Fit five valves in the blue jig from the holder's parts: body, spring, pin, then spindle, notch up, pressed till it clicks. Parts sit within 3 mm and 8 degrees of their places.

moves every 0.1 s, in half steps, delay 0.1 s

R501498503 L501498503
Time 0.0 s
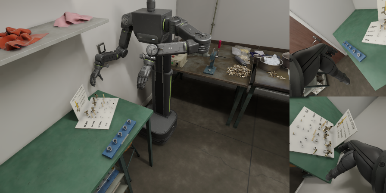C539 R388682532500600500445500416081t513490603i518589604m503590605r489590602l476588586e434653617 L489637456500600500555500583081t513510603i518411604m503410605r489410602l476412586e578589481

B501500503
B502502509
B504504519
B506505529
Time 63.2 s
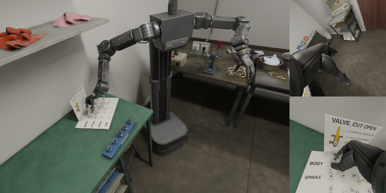C539 R382691467478588458412501547013t513521605i513558606m506536562r492534555l482532550e427610534 L644637468500600500456500590081t513510603i518411604m503410605r489410602l476412586e668589558

R471538543e538562542
Re526542519
R498516508
hold
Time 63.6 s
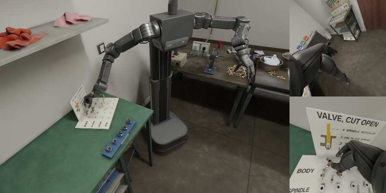C539 R379695471477587456412500547013t513521605i513558606m506536562r492534555l482532550e432618539 L645637468500600500456500590081t513510603i518411604m503410605r489410602l476412586e668589558

hold
hold
hold
R493508492500502500500e508518491
R487516483e515532478
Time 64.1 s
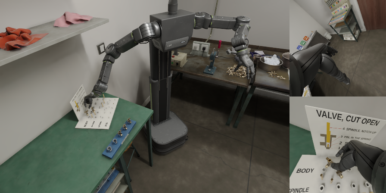C539 R379695471477587456412500547013t513521605i513558606m506536562r492534555l482532550e433619539 L645637468500600500456500590081t513510603i518411604m503410605r489410602l476412586e668589558

R482526478e517538471
R483530481e514532467
R489532487e511526469
R494530494t500504500i500495500
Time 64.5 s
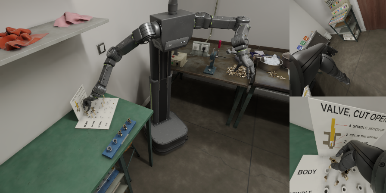C539 R377700467476587456412500548013t513521605i513558606m506536562r492534555l482532550e435624534 L645637468500600500456500590081t513510603i518411604m503410605r489410602l476412586e668589558

R498522499t500506500i501493500
Ri501493500
R501506503t500506500i501492500
Rt500506500i501493500
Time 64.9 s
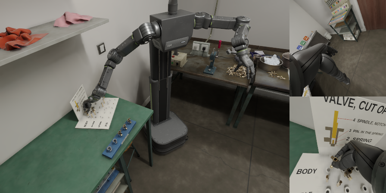C539 R376703467476587456412500548005t513526605i513551606m506536562r492534555l482532550e436626532 L645637468500600500456500590081t513510603i518411604m503410605r489410602l476412586e668589558

Rt500504499i500495498l501500499
Rt500507497i501492496m500500498r500500498l501500498
Rm500500497
Ri501494498r500500497l500500498
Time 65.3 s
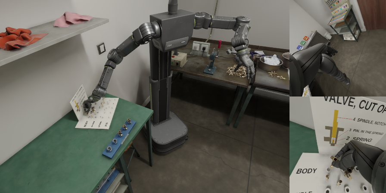C539 R376703467476587456412500548003t512527605i513549605m506536561r492534554l483533549e436626532 L645637468500600500456500590081t513510603i518411604m503410605r489410602l476412586e668589558

R499496502m500500497l500500498
R499488502
R501480503t501506499i501493498m500500497r500500498l500501498
R501482503
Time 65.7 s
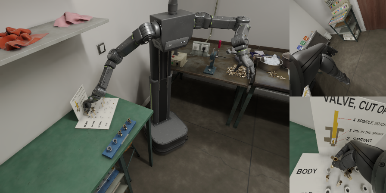C539 R376701467476587456412500548003t512527604i513550606m506536557r492534551l482533546e436626533 L645637468500600500456500590081t513510603i518411604m503410605r489410602l476412586e668589558

R501488503
Rm500501499r499501499l500501499
hold
hold
R502476501
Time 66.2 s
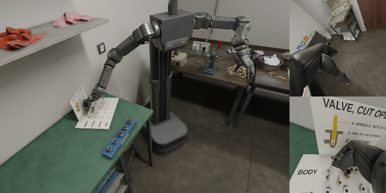C539 R376700467476587456412500548004t512527605i513550606m506537556r491535550l482534545e435625533 L645637468500600500456500590081t513510603i518411604m503410605r489410602l476412586e668589558

R506456494e496488516
R522440474500498500500e499494513
R539434448500494500500e498498499
R558442423499492502500e497502477
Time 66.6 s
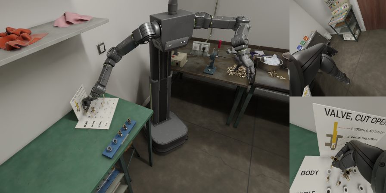C539 R378694465477587456412500548004t512527605i513550606m506537556r491535550l482534545e435624535 L644637468500600500456500590081t513510603i518411604m503410605r489410602l476412586e668589558

R571454405499490502500e497504457
R580466393499488502500e500510440
R582476390500488500500e503514430
R583480388500488500500e506516421
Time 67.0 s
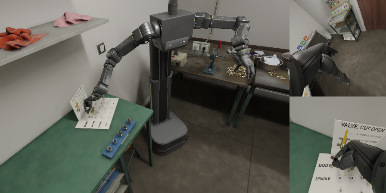C539 R390687447478587455409499542004t512527605i513550606m506537556r491535550l482534545e435625527 L645637468500600500456500590081t513510603i518411604m503410605r489410602l476412586e668589558

R583484388500488500500e511516416
R583486388499488502500e516514412
R584486389499488502500e522514409
R584486387499488502500e529514406
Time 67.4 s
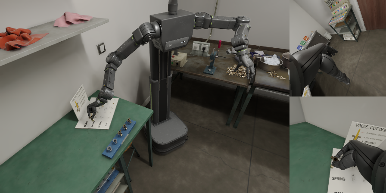C539 R404685429481587454407499536004t512527605i513550606m506537556r491535550l482534545e437627514 L644637468500600500456500590081t513510603i518411604m503410605r489410602l476412586e668589558

R583486388500488500500e536514405
R584488387498488499500e546516404
R585490388498486499500e553514404
R585494388498486499500
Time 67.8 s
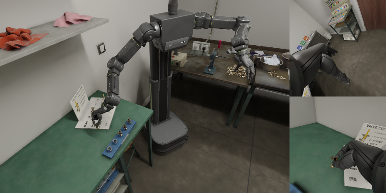C539 R415684413483586453405498531004t512527605i513550606m506537556r491535550l482534545e443630498 L644637468500600500456500590081t513510603i518411604m503410605r489410602l476412586e668589558

R584500389499486502500
R582510393499488502500
R576522400499490502500
R560534424498492499500
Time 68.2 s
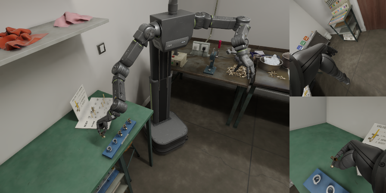C539 R429686393486586452403498524004t512527605i513550606m506537556r491535550l482534545e456632483 L645637468500600500456500590081t513510603i518411604m503410605r489410602l476412586e668589558

R541538452498494499500
R522530478
hold
hold
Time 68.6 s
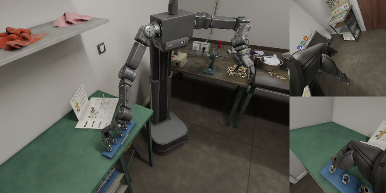C539 R434690387487586451402498522004t512527605i513550606m506537556r491535550l482534545e464633476 L645637468500600500456500590081t513510603i518411604m503410605r489410602l476412586e668589558

hold
hold
hold
R501500503
R501506503
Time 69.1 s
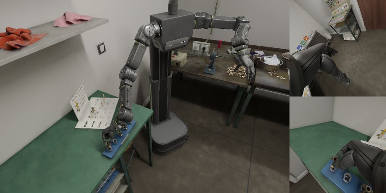C539 R434691387487586451402498522004t512527605i513550606m506537556r491535550l482534545e464633476 L645637468500600500456500590081t513510603i518411604m503410605r489410602l476412586e668589558

R501510503
R500512504
R501512503
R501514503
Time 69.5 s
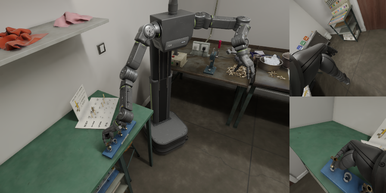C539 R434693387487586451402498522004t512527605i513550606m506537556r491535550l482534545e465633476 L645637468500600500456500590081t513510603i518411604m503410605r489410602l476412586e668589558

R501514503
R501514503
R498514503
R499512502
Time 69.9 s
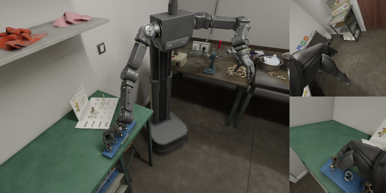C539 R434696387487586451402498522004t512527605i513550606m506537556r491535550l482534545e467633475 L645637468500600500456500590081t513510603i518411604m503410605r489410602l476412586e668589558

R499512502
R501514503
R502514504
R501512505t501503499i501497499
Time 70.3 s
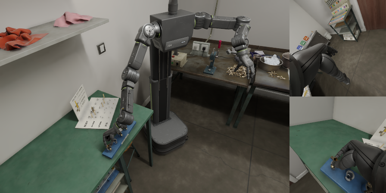C539 R434698387487586451402498522004t512527605i513550606m506537556r491535550l482534545e469633473 L645637468500600500456500590081t513510603i518411604m503410605r489410602l476412586e668589558

R501508503t499500500i500501500
Rt500499500
Rt500498500i500502500
Rt500498500
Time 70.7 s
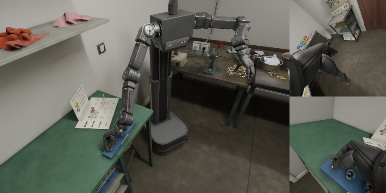C539 R434700387487586451402498522006t512526605i513551606m506537556r491535550l482534545e470633473 L645637468500600500456500590081t513510603i518411604m503410605r489410602l476412586e668589558

R500498504t500497500i499503500
Rt500496500i499506500m500500502r500500502l500500501
Rm500499503r500499504l500498502
Rm500499503l500499503
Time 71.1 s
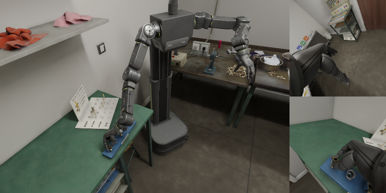C539 R434700387487586451402498522012t512522605i513555606m506537557r491535551l482534546e470633473 L645637468500600500456500590081t513510603i518411604m503410605r489410602l476412586e668589558

Ri500501500m499500504l501499503
R500486504m500499503r500500502l501500503
R497464505500498500500t501500500m500500502
R488446521503494499500m500500502
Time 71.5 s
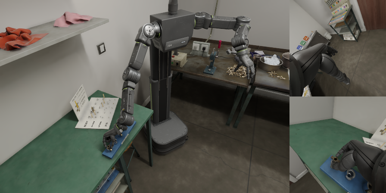C539 R434699387487586451402498522013t512521605i513558606m505536561r491534555l482533549e468633474 L645637468500600500456500590081t513510603i518411604m503410605r489410602l476412586e668589558

R472438549505488499500e405498572
R456442581508480498500e379486599
R444452606511472497500e366468617
R438464619513466498500e370450622
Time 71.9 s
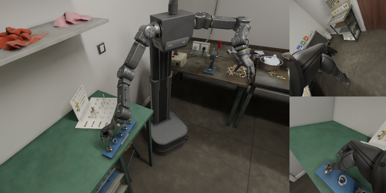C539 R430690394491587452401498516013t513521605i513558606m505536563r491534555l482533550e452632488 L645637468500600500456500590081t513510603i518411604m503410605r489410602l476412586e668589558

R434474626514464499500e382436621
R434482626516464500500e398428617
R434488626516464500500e416426613
R433492628516464500500e432428611
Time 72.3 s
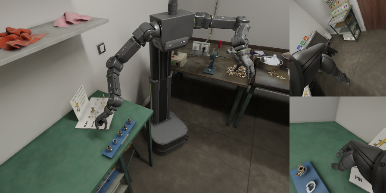C539 R418687416501591459400498494013t513521605i513558606m505536563r491534555l482533550e435622507 L644637468500600500456500590081t513510603i518411604m503410605r489410602l476412586e668589558

R431492629516466500500e449434614
R431492629515466502500e470456621
R429492628515466502500e490478626
R428492629514466504500e506492626
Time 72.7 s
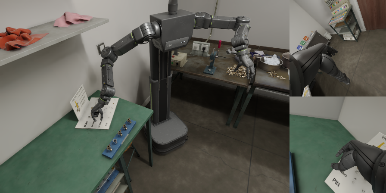C539 R409686434507594467403500478013t513521605i513558606m505536563r491534555l482533550e428614526 L644637468500600500456500590081t513510603i518411604m503410605r489410602l476412586e668589558

R427494631515466506500e516496620
R427498631514466508500e521494611
R430504630514464508500e522490598
R432514627512466507500e522490582
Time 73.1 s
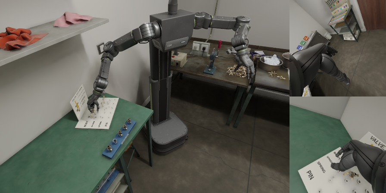C539 R397686457511597478409500458013t513521605i513558606m505536563r491534555l482533550e431613544 L645637468500600500456500590081t513510603i518411604m503410605r489410602l476412586e668589558

R435526622512466507500e520492565
R443536603510472506500e519502543
R460544574506480506500e519518523
R477538544e517524510
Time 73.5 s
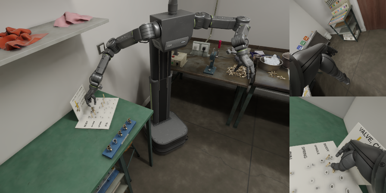C539 R389690473511598485417501445013t513521605i513558606m505536563r491534555l482533550e434613552 L645637469500600500456500590081t513510603i518411604m503410605r489410602l476412586e668589558

R490526522e512520503
Re506510501
hold
hold
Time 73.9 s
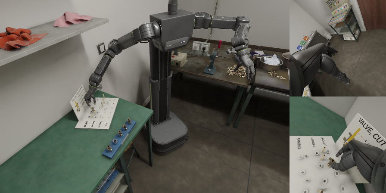C539 R387695476510598485419500442013t513521605i513558606m505536563r491534555l482533550e435615552 L645637468500600500456500590081t513510603i518411604m503410605r489410602l476412586e668589558

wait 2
R500500500
R497508498e504512493
R491524495e510530483
R491536492500502500500e516544477
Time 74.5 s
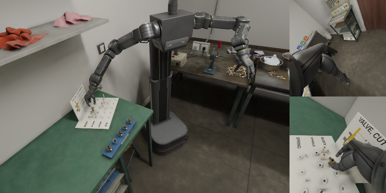C539 R386695476510598486419500442013t513521605i513558606m505536563r491534555l482533550e436617551 L645637468500600500456500590081t513510603i518411604m503410605r489410602l476412586e668589558

R491544495e521550475
R497538498t500506500i501493500e520544481
R499526502e514530487
Rt500506500i501493500e508516493
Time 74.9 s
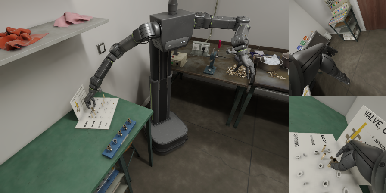C539 R385702475510598486418500442009t513523605i513555606m505536563r491534555l482533550e439624548 L644637468500600500456500590081t513510603i518411604m503410605r489410602l476412586e668589558

R501504503t499506500i500493500
Rt500502499i500497499
Rt500505498i500493497m500500499r500500499l500500499
Rt501507498i501492497m500500497r500500497l500500498
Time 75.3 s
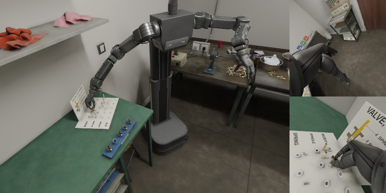C539 R385703475510598486418500443004t512526605i513550606m505536563r491534555l482533550e439624548 L645637468500600500456500590081t513510603i518411604m503410605r489410602l476412586e668589558

Rt501508498
Rm500500497l501500498
R499494502m500500497r500500498l501500498
R499484502
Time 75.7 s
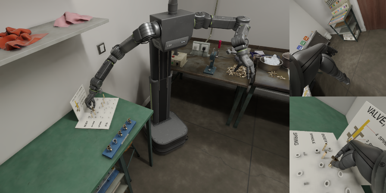C539 R385703475510598486418500443004t513527605i513550606m505537559r492534552l482533547e439624548 L645637468500600500456500590081t513510603i518411604m503410605r489410602l476412586e668589558

R499480502
Rm500500498r500501498l500501499
hold
hold
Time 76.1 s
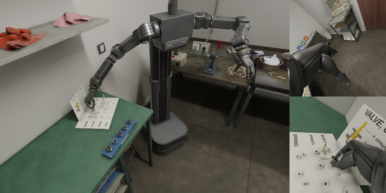C539 R385700475510598486418500443004t513527605i513550606m505537557r492534551l482534546e439623549 L645637468500600500456500590081t513510603i518411604m503410605r489410602l476412586e668589558

hold
R503474499e505502512
R507450492500502500500e512506519
R524428470501510498500
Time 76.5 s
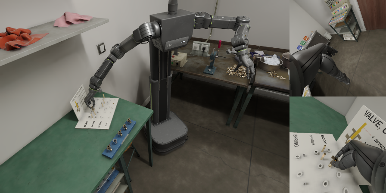C539 R385699475510598486418500443004t513527605i513550606m505537556r492535550l482534546e440624550 L644637468500600500456500590081t513510603i518411604m503410605r489410602l476412586e668589558

R545418445501520498500
R566428418502530501500
R577442399502538501500
R584460387502542501500e524562422
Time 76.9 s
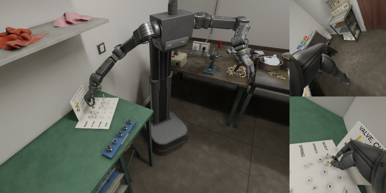C539 R392688466509599486413501451004t513527605i513550606m505537556r492535550l482534546e443629548 L645637469500600500456500590081t513510603i518411604m503410605r489410602l476412586e668589558

R587472381500542500500e516552403
R589482381500542500500e517548390
R589486381500540500500e520542380
R583488388500538500500e523534379
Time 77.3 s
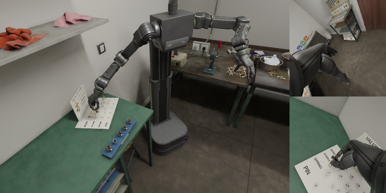C539 R406684447506599485404501473004t513527605i513550606m505537556r492535550l482534546e446638532 L645637468500600500456500590081t513510603i518411604m503410605r489410602l476412586e668589558

R578486393498534499500e462466381
R580490393498532499500e405380365
R584496394501534498500e393326328
R578502404503536499500e436330311
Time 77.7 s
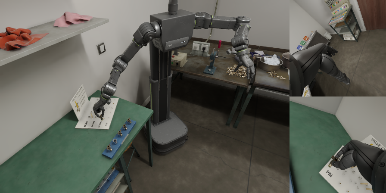C539 R420682428503598483400502490004t513527605i513550606m505537556r492535550l482534546e437627511 L645637468500600500456500590081t513510603i518411604m503410605r489410602l476412586e668589558

R563502419503536499500e487368322
R548498428502534501500e523408352
R542498432502532501500e546440372
R542506432500530500500e566468381
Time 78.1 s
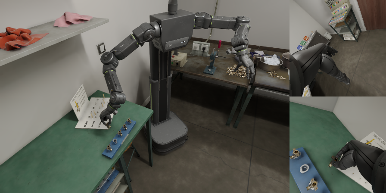C539 R432684414501599484400502508004t513527605i513550606m505537556r492535550l482534546e437610485 L644637468500600500456500590081t513510603i518411604m503410605r489410602l476412586e668589558

R547514426500530500500e586492390
R546522432498524499500e590512407
R539530444497516501500
R527528465499510502500
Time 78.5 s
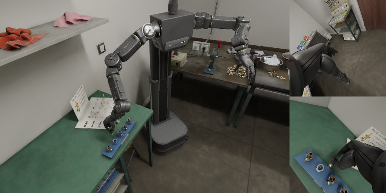C539 R438688403498599484403502524004t513527605i513550606m505537556r492535550l482534546e450611470 L644637468500600500456500590081t513510603i518411604m503410605r489410602l476412586e668589558

hold
hold
hold
hold
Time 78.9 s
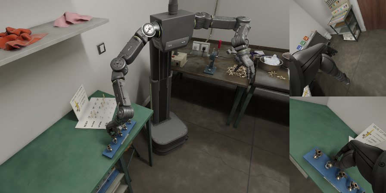C539 R440691400497599484404502527004t513527605i513550606m505537556r492535550l482534546e455613467 L645637468500600500456500590081t513510603i518411604m503410605r489410602l476412586e668589558

hold
hold
R502502501
R501506503
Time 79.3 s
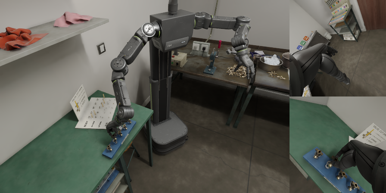C539 R440691399497599484404502527004t513527605i513550606m505537556r492535550l482534546e455613467 L645637468500600500456500590081t513510603i518411604m503410605r489410602l476412586e668589558

R501510503
R501512503
R501514503
R501514503
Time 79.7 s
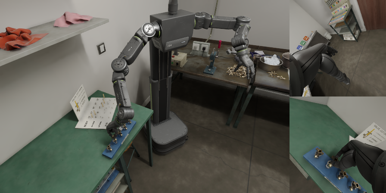C539 R441693399497599484404502527004t513527605i513550606m505537556r492535550l482534546e456614467 L645637468500600500456500590081t513510603i518411604m503410605r489410602l476412586e668589558

R501514503
R501512503
R501512503
R500512504
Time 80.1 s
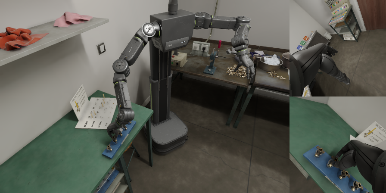C539 R441695399497599484404502527004t513527605i513550606m505537556r492535550l482534546e458616467 L645637468500600500456500590081t513510603i518411604m503410605r489410602l476412586e668589558

R501514503
R501514503
R501514503t500507498l500500499
R501510503t500503499i500497499
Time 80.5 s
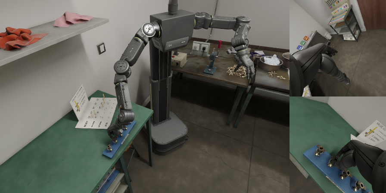C539 R441698399497599484404502527004t513527605i513550606m505537556r492535550l482534546e460617466 L645637468500600500456500590081t513510603i518411604m503410605r489410602l476412586e668589558

R499506502t500499500i500501500l500500501
R499504502l500500501
Rt500498500i500502500
Rt500498500
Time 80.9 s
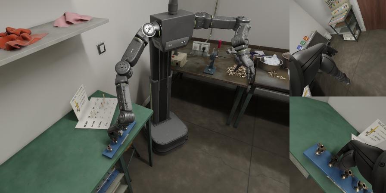C539 R440699399497599484404502527006t512525605i513551606m505537556r492535550l482534546e461618466 L645637468500600500456500590081t513510603i518411604m503410605r489410602l476412586e668589558

Rt500497500i499503500
Rt500496500i499506500m500500502r500500502l500500501
Rt500498500m500501503l501499502
Rm500501503l501499503
